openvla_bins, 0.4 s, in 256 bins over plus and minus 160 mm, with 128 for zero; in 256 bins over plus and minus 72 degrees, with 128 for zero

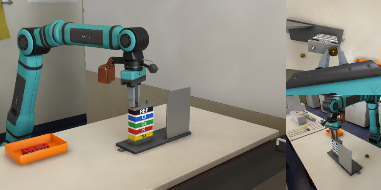R -31 27 1304, 0 97 25, -42 23 -88, 26. Camera 521, 0 -97 -25

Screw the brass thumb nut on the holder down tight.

128 128 128 128 68 112 94
